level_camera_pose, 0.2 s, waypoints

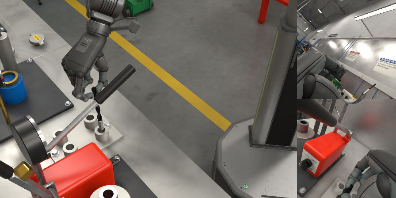R -151 695 733, 7 99 -13, -65 -5 -76, 1, tips 21 42 127, 22 67 129, 7 54 74, -12 51 66, -26 50 61. L 841 661 476, -66 -3 -75, -69 43 59, 114, tips 18 13 147, 25 -124 148, 5 -124 149, -15 -125 145, -33 -123 122. Camera 855, -1 69 72, 100 1 0
R462674433507599487435495424001t500500500i500500500m500500500r500500500l500500500 L710665369434497425431543559114t500500500i500500500m500500500r500500500l500500500

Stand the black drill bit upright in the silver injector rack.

R461676434507599487436495424000t501505498i501494497 L710665369434496425431543559114
